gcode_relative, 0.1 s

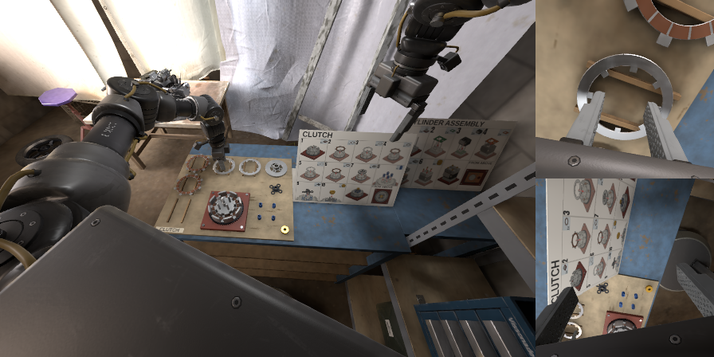R 591 -66 402, 0 0 -100, -71 -70 0, 110. L 568 464 39, 0 0 -100, 88 48 0, 44. Base. Head 24 52. Camera 119 31 671, 56 25 -79, 41 -91 0

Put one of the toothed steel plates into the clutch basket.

T2 G91 G1 X-0.2 Y0.3 Z-1.0
